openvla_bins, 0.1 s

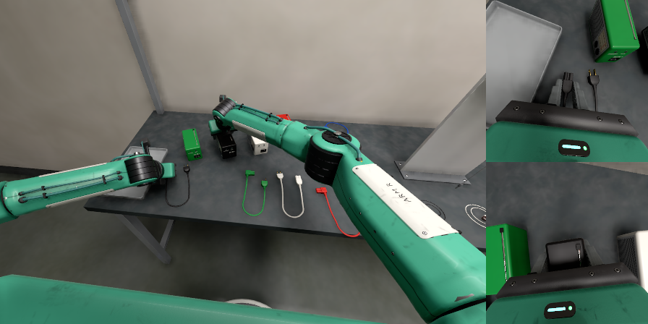R -90 -118 859, -16 23 96, 95 -24 22, 60. L -285 38 745, -4 7 100, 100 -7 4, 21. Camera 611, 0 -67 -74

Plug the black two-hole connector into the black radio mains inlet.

128 116 113 130 128 128 115 129 115 115 128 127 129 0
